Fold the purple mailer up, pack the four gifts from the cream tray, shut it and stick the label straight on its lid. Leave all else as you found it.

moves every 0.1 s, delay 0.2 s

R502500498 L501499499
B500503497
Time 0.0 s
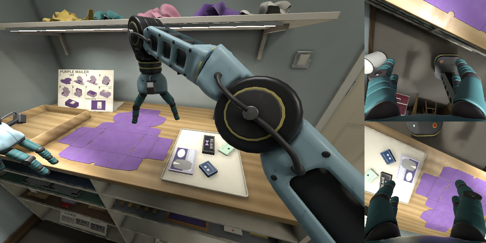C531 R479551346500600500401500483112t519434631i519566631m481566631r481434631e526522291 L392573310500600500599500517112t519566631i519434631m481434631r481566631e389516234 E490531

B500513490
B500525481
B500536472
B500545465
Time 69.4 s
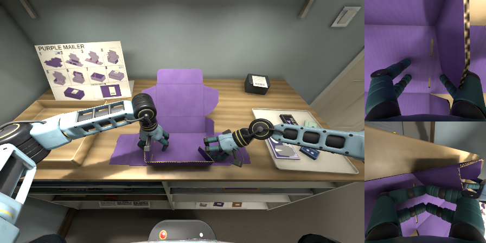C548 R523622315429570498430429498000t519495608i519508608m481507608r481494609e618555271 L472623325500600500400500498058t518538631i519464631m481463631r481539631e402568291 E500549

R525490513500500499500t500479504i500519504m500519504r500480504 Li500490501
R542482516500500497500t500479503i500520504m500520504r500479504 Li500489501
R543475516500500487500t500486502i500517503r500485502
R533472513500500471500i500511501
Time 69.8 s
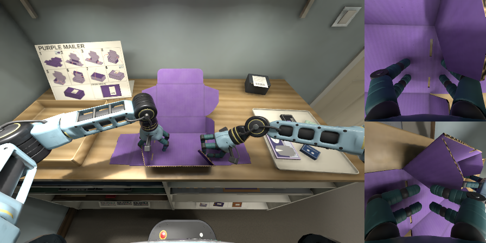C548 R523620317430571499429430498023t519480612i519519611m481519612r481482612e617554274 L472623325500600500400500498058t518538631i519464631m481462631r481538631e403568291 E500549

R522471513500500457500t500498500i500503500 Li500488501
R516471514501500449500m500501500
R510472522504502452500i500501500 Li500487500r500497500
R501475533508502461500i500500501 Li500487500
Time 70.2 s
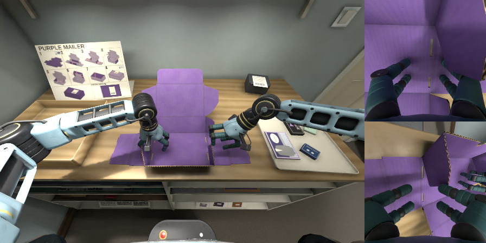C548 R534611322456590498410456497042t519471613i519529613m481529613r481471613e617547273 L472623325500600500400500498058t518538631i519464631m481462631r481538631e402568291 E500549

R492480542511502474500i500500501e451469535 Li500486500
R485487546512501485500i500499500
R484492538511501494500i500500499 Li500491500m500499501
R489496523 Li500495500
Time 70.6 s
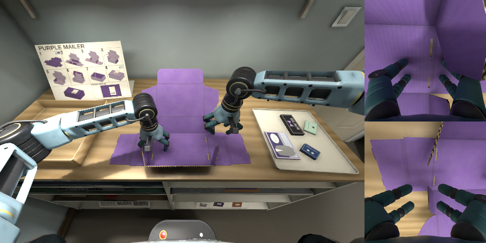C548 R536604333496600506400496498042t519471613i519529614m481529613r481471613e602534287 L472623325500600500400500498064t518538631i519458631m481461631r481538631e403568291 E500549

Lt500498500i500503500m500504500r500495500
Lt500493499i500514500m500511499r500489499
Lt500487498i500523498m500519497r500481497
Lt500485498i500525498m500522497r500478496
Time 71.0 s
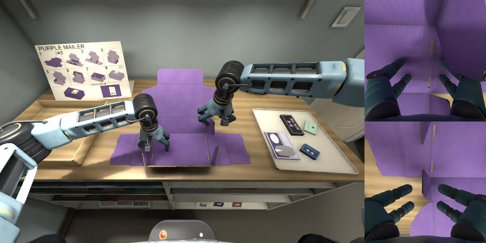C548 R532602341499599514400500498041t519471613i519528613m481529613r481471613e595532291 L472623325500600501400500498068t518539631i519454631m481462631r481538631e403568291 E500549

Lt500491499i500521498m500513498r500484498
Lt500499501i500516500m500499501r500497501
R500502500t500502498i500498498m500497498r500502498 Lt500503501i500508500m500490502r500508502
R499510500t500504499i500495498m500495498r500505498 Lt500504502i500504501m500489502r500511502
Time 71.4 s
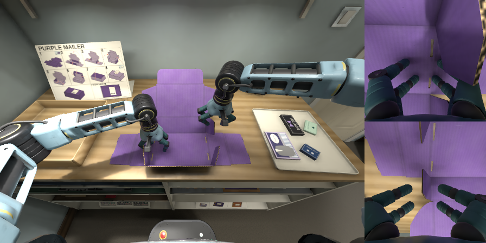C548 R532602341499599514400500498041t519471613i519528613m481529613r481471613e595532291 L472624324501600500400501498049t518530629i519464630m481480628r481521628e403568291 E500549

R498518499t500502498i500498498m500498498r500502498 Lt500504502i500501501m500490502r500511502
R497524499t500509497i500491497m500491497r500509497 Lt500505502i500500501m500491502r500511502
R496525499500501499500i500491498r500509498 Lt500505501i500499501m500492501
R495524499t500508499i500491499m500492499r500509499 Lt500506501m500492501r500508501
